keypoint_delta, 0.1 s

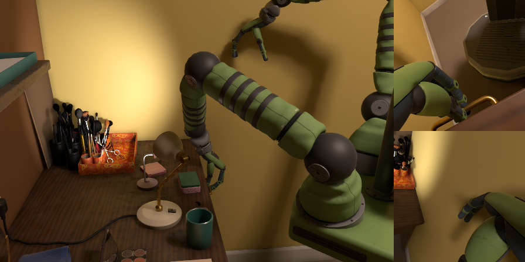R 212 271 1459, 0 100 0, -78 0 62, 118, tips 15 -28 141, 23 110 144, 6 110 144. L 47 741 1245, -24 97 -3, -96 -24 -11, 8, tips 15 -24 147, 24 -47 144, 6 -47 144. Camera 765, 0 38 93, 100 -1 0

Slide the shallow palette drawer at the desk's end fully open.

R500500500500500500500500500 L500500500508502501493498499t501475499i496512493m500505496
